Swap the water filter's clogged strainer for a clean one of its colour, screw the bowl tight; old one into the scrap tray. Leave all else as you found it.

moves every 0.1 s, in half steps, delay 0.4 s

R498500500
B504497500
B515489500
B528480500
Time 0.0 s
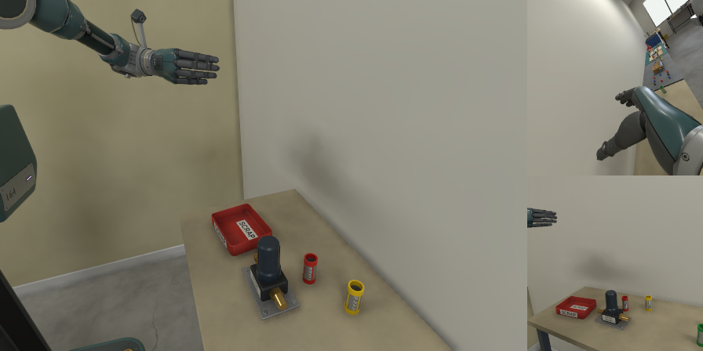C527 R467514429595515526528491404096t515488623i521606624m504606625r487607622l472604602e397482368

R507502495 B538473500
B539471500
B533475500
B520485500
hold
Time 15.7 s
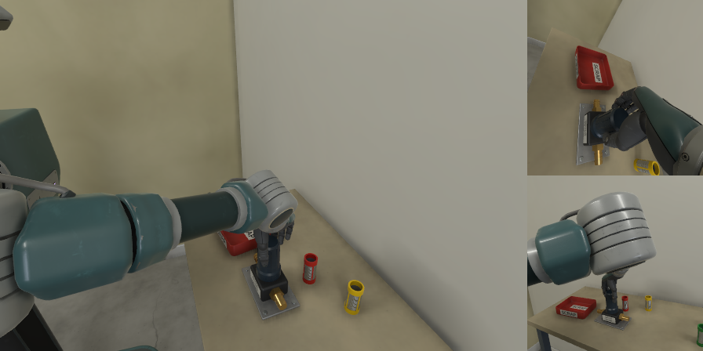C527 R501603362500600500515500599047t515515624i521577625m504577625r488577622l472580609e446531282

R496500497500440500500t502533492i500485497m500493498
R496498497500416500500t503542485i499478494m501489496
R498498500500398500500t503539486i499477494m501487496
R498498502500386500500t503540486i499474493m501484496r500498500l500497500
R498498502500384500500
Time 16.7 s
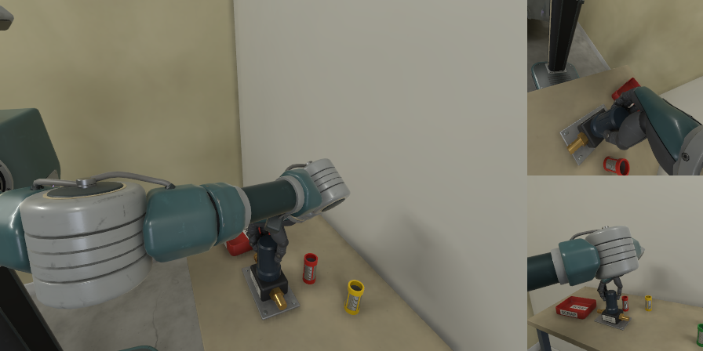C527 R501603362500600501414500551041t516519624i522575626m503576626r488569622l472570609e459541306

R497498504498384500500e499468561
R497498504498384500500
R498498502498384500500e495458523
R498498502500384500500
R498498502500384500500
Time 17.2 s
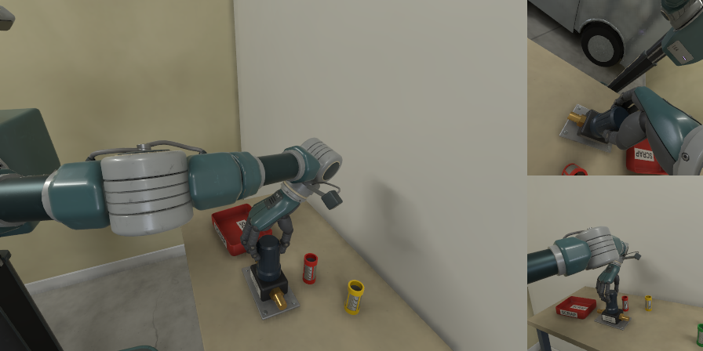C527 R502603362500600501411500455041t517519624i522575626m503575626r488569622l472570609e462539325

R497498504500384500500t500541485
R497498504498384498500
R497498504500384498500
R495498503500384498500
R496498501500384500500
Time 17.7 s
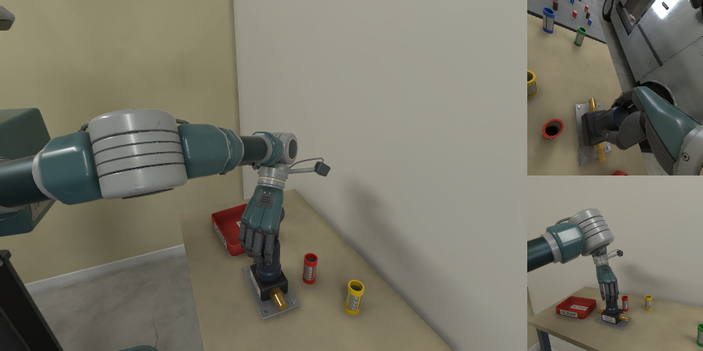C527 R502603362499600501489500401041t517519624i522575626m503575626r488569622l472570609e460529324

R496498501500384500500
R496498501502384500500
R496498501502384498500
R494498501502384498500
R494498501502386500500
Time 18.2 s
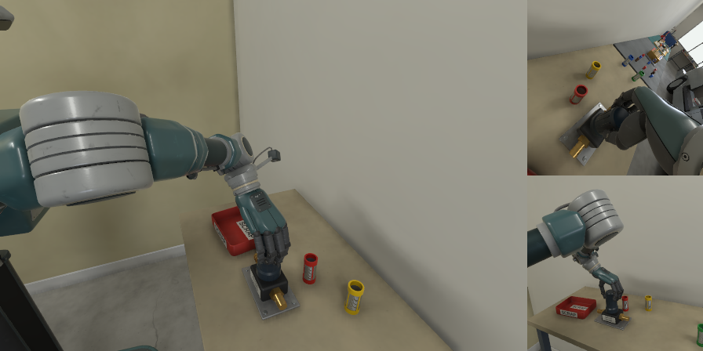C527 R502603363499600499577500436041t516519624i522575626m503575626r488569622l472570609e455523307

R494498501502394500500
R494500501502404500500
R494500501502414500500
R496498499502424500500t500540485m502485495e485534465
R496498499504440499500
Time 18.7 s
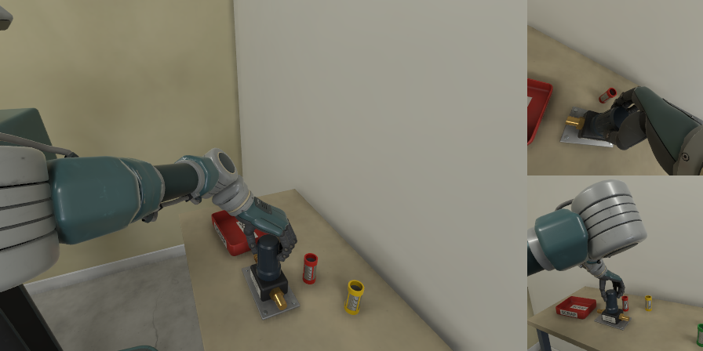C527 R501603363499600499596501527041t516519624i522575626m503575626r488569622l472570609e446527284

R498498502504466499500
R498498502
R498498502500498500500
hold
hold
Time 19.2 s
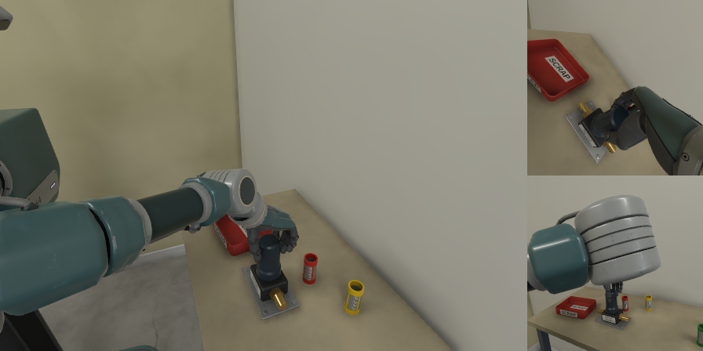C527 R501602363500600500567500574041t515519624i522575626m504576626r488569622l472570609e442533277

Rt502535489i498479494m501486496
Rt500515497i499491498m501494498
R498500502500502500500t500499500i500501500m500501500
R498500502500504500500t500499500i500501500r500501500l500501500
R498500502500508500500t500499500i500501500m500502500r500503500l500503500
R498498502500516500500t500499500i500502500m500502500r500504500l500504500
R497498504500538500500t500496500i500504500m500504500r500506500l500506500
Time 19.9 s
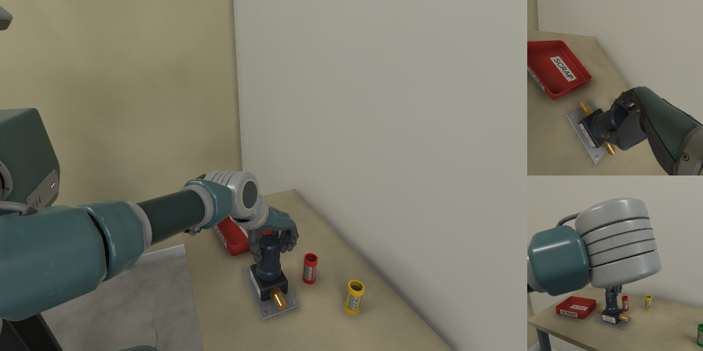C527 R501602363500600500567500575044t514518624i522576626m504577626r488569622l472570609e442533277

R497500504498560500500t500492500i499507500m500506500r500511500l500511500
R497500504498580500500t501495500i499504500m500503500l500510500e521514523
R499498504500596500500t501499500i499501500e532530533
R500500502500606498500m500499500
R502498502500612498500
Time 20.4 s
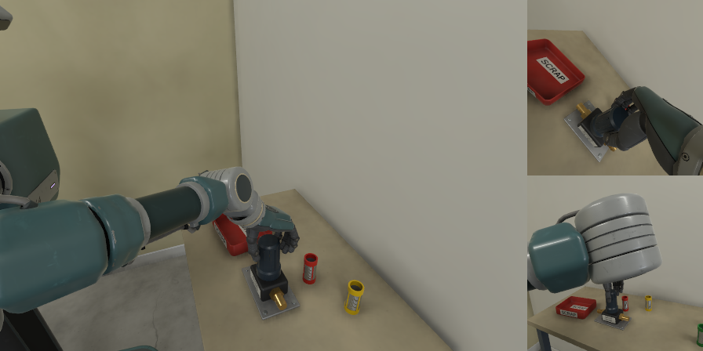C527 R501603363500600500583500556054t514512624i522581626m504582626r488576622l472578610e443531278

R500498502498614500500t500501500
R500498502498616500500e544488601
R498500500498616500500
R498500500498616500500e531500595
R496502499500614502500e523498592
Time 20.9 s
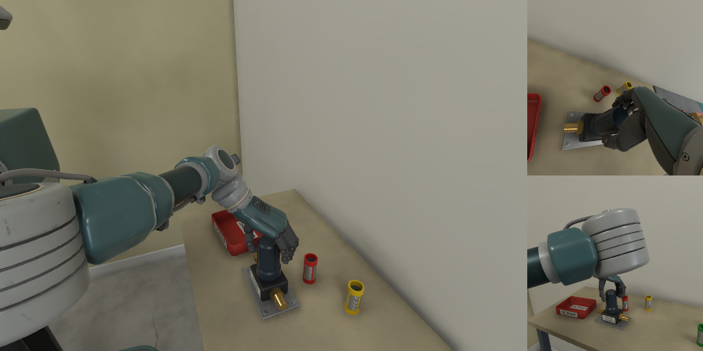C527 R502602363500600501595500470056t515511624i521582626m504582626r488582622l472584609e453534293

R498498500500614502500e516488589
R496498499498614502500e508484584
R496496499498614500500
R496498499498614500500e506512555
R496500497500614500500e506518541
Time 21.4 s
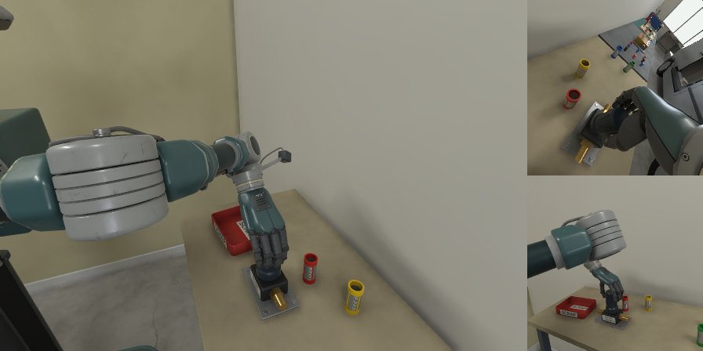C527 R502603362500600500527500404056t515512624i521582626m504582626r488582622l472584609e460532316

R498498500500614498500
R496500499500614498500
R494500499500614500500
R494500499500614500500
R494500499500614500500
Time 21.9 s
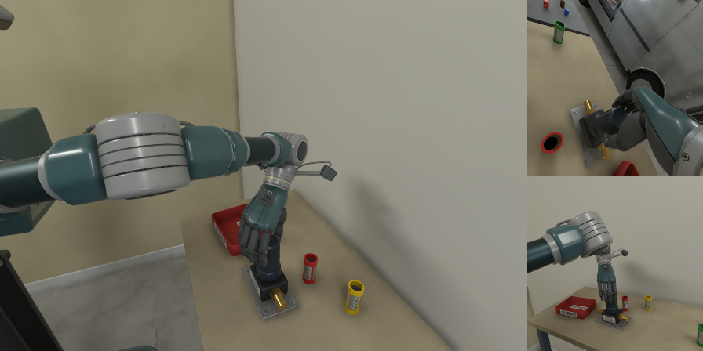C527 R502602362500600500434500425056t515512624i521582626m504582626r488582622l472584609e462534328

R494500499500612500500e494506432
R494498501500612498500
R493498503498614498500
R492498503500614498500
R493498503500614498500
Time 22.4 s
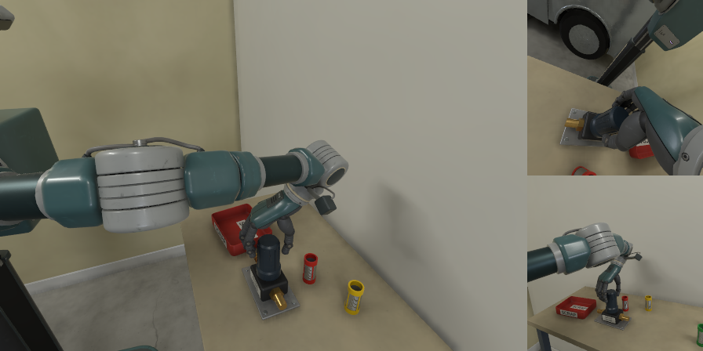C527 R501603362500600500401500514056t515512624i521582626m504582626r488582622l472584609e462539317

R493498503500614498500
R495498505500614498500
R495500505500600498500
R495498505500578498500e466482453
R495498503502546498500
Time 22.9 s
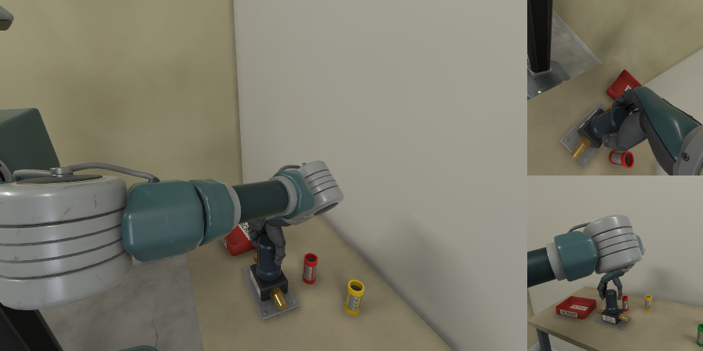C527 R501603362500600499458501591056t515512624i521582626m504582626r488582622l472584609e453535292

R495498503502520498500
R498500502
hold
hold
Rt500505500i500496500m500495500r500496500l500497500
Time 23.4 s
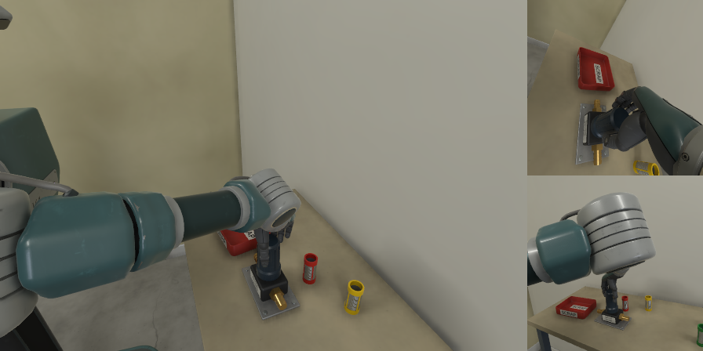C527 R501602362500600501514500599056t515512624i521582626m504582626r488582622l472584609e446531282

Rm500494500r500495500l500496500
R496498501498498500500t500505500i500495500m500494500r500495500l500496500
R498498502498496500500t500504500i500495500m500494500r500495500l500496500
R498498502500492500500t500499500i500494500m500499499r500495500l500496500
R498500502500484500500i500494500r500495500l500496500
R498500500500462500500t500509499i500496499m500496499r500495500l500494500
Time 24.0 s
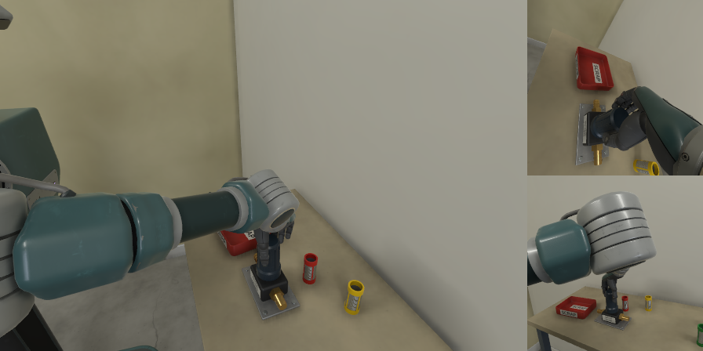C527 R501603362500600500514500599048t515515624i521579626m504578626r488578622l472581610e446531282

R498500498500440500500t502525495i499488497m500491498
R498498498500416500500t503539488i499480494m500488497
R498498500500398500500t502540485i499477493m501487496
R500498500500386500500t502540486i499475493m501484496r500499500l500498500
R500498502500384500500r500498500
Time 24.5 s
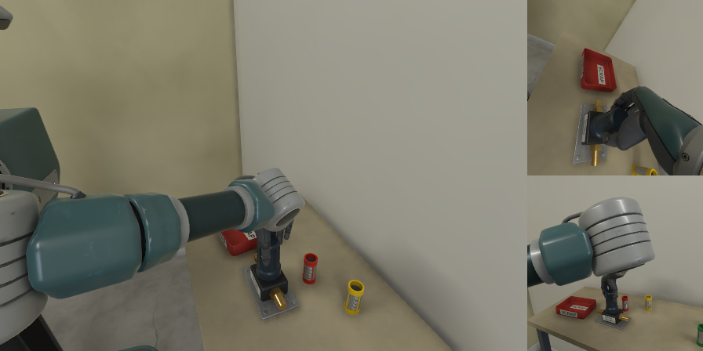C527 R501603362500600500495500600043t516517624i521574626m504575625r488570622l472574610e449535285

R500498502500384500500t501539486
R500498502500386500500t501539485i500475493
R500498502498386500500
R499498504498384500500e513492595
R497498504498384500500
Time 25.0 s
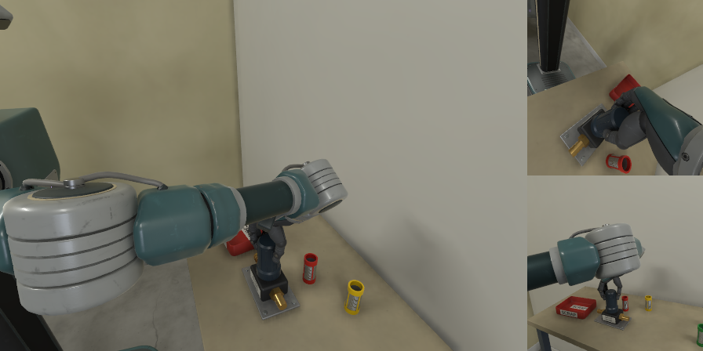C527 R501602362500600500419500558040t517520624i520574625m503575626r488568622l472570610e460541306

R497496504498384500500e500474557
R497498504498384500500t499539485m501484495e496464540
R497498504498384500500
R497496504498384500500
R497498504500384500500
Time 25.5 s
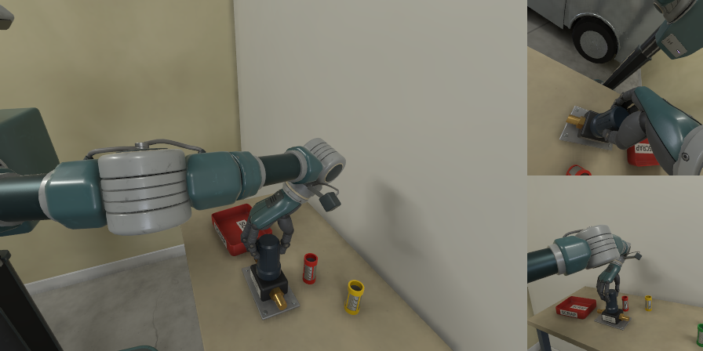C527 R502602362500600501407500464040t518520624i522574625m504575626r488568622l472570610e462539325

R497498504500384500500
R495498503500384498500e486458460
R495498503500384498500e484468443
R495498503500384500500
R495498503500384500500
